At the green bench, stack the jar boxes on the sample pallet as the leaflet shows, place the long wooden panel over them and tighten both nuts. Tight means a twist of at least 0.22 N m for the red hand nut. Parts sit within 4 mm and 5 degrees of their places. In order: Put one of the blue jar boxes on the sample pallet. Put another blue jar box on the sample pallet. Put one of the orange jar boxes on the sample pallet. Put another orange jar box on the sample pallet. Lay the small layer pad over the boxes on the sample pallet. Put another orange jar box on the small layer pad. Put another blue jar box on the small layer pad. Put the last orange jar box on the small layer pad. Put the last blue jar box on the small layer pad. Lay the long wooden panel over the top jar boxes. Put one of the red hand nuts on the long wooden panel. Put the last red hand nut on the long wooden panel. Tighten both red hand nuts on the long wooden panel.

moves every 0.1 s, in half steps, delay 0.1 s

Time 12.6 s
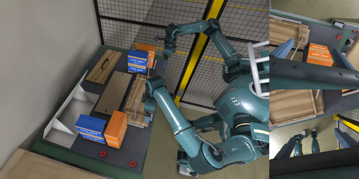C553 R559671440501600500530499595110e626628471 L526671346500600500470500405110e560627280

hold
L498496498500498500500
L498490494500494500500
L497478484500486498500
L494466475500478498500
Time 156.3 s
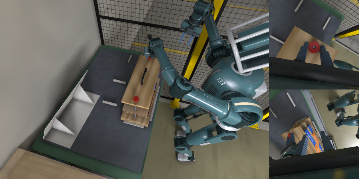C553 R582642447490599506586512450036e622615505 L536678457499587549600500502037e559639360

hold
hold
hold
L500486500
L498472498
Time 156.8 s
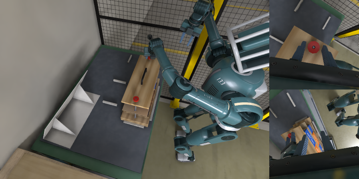C553 R582642447490599506586512450036e622615505 L536677457499587549600500503045e559639360

L495454488496494500500
L490444471492484499500
L482442446488476499500
R498500500500500500509 L474448422486470497500
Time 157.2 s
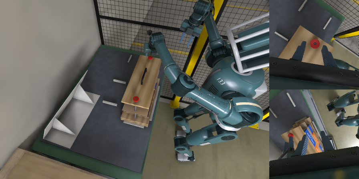C553 R583642447490599506586512450036e622615505 L533666451494590544599500513045e561631358

R492504499500496500500 L469460405484468497500
R482512501500492498500 L468472401484468497500
R464522503498484498500 L466480399484468495500
R446532504498478498500 L466486397485468493500
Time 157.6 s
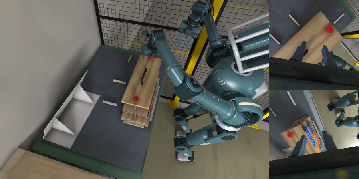C553 R578644447490599504589510456045e620617505 L526659430488594531593500537045e561624345

R432540503498472496500 L468492397485468493500
R425544504498468496500 L470498397487468493500e504484448
R425546508498468496500e462522493 L470504397487468491500e504488448
R427546512500468496500e465520491 L470510397487468489500
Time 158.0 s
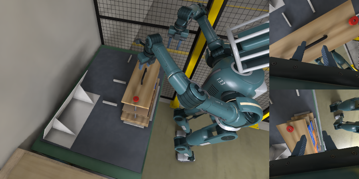C553 R563654449494600501597507477045e611622504 L519658407487597518581500558045e562621333

R424548516500466496500 L470516399487468489500
R426548520500466496500 L472524399487468489500
R428548524500468496500 L474530402489468489500
R430546524500468496500 L475536406489468489500
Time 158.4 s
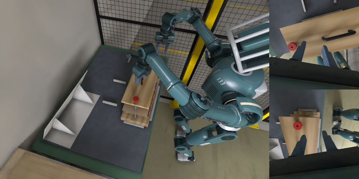C553 R549663452497600500600503499045e605626503 L514662388492599508567500574045e561622325

R438546523500470496500 L477542414491470489500
R448544520500474498500 L482544430493474489500
R467534511500482498500 L490536453495480492500
R484522505500490498500 L494524475496488496500
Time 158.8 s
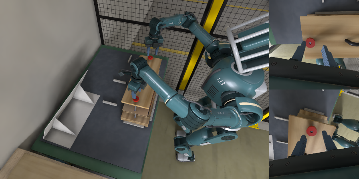C553 R537673457500600500598500520045e598632500 L509671371499600501550500587045e561627317

R496510502 L499514492
R500504502502498502500
L500500500500500500500
R500498500500500500500
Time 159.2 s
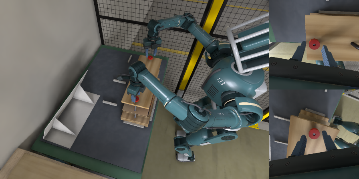C553 R536675457500600500597500523045e596634499 L509674369500600500547500588045e560628315

hold
hold
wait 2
R500508500500500500497 L500506500500500500497
R500516500e502500502 L500514500
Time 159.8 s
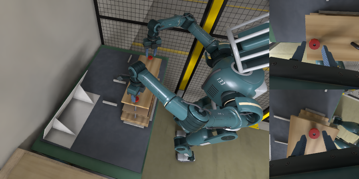C553 R536675457501600500597499523045e596634499 L509674369500600500547500588045e560628315

R500522500 L500522500
R500522498 L502524502
R500522498 L502522502
R500518500 L500518500
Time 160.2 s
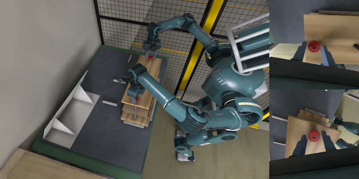C553 R536680457501600500597499523042e596635500 L509679370500600500547500588042e560630315

hold
hold
hold
R500500500500468500500 L500500500500454500500e504488504
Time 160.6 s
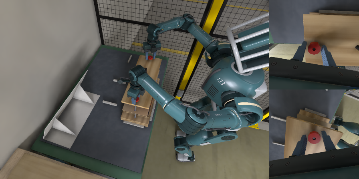C553 R536681457501600500597499523042e596635500 L509680370500600500547500588042e559631314

R500500500500436500500 L500500500500410500500
R500500500500424500500 L500500500500392500500
R500500500500422500500 L500500500500390500500
R500502500500422500500e500504502 L500500500500392500500
